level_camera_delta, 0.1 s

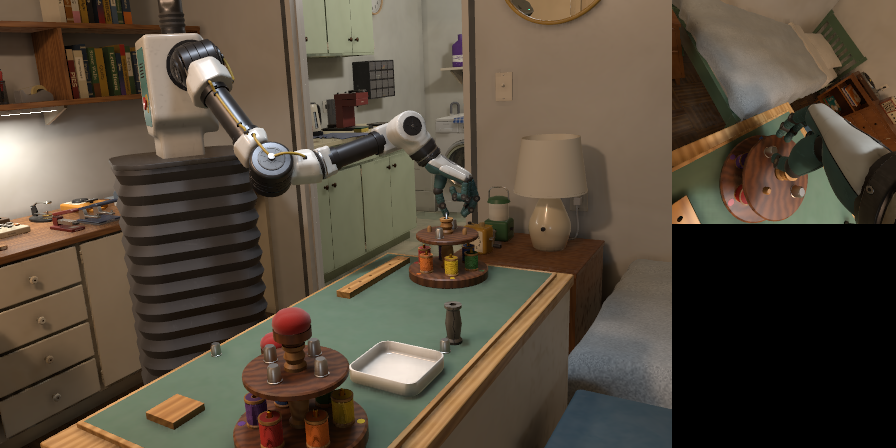R 253 326 1382, 0 100 -1, 100 0 -7, 26, tips 15 26 124, 24 67 126, 6 67 125, -10 40 66, -21 39 60. Base. Camera 479, -2 24 97, 100 7 0

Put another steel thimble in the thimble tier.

R529492491500501500501t500500500i500500500m500500500r500500499l500500500 B500500500
